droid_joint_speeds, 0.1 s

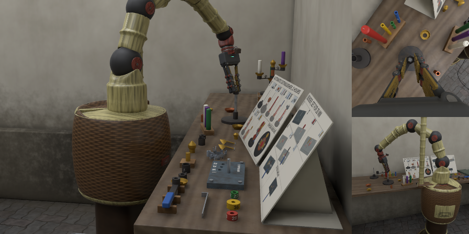R joints -74 21 33 72 158 -62 120, 293 575 166, 28 -19 -94, -57 -82 -1, 23. Torso joints 260. Camera 945 -1457 499, -42 88 -22, 90 43 -1

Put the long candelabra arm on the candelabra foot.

[0.00, 0.16, 0.11, -0.01, -0.06, 0.24, 0.11, 1.00, 0.000]
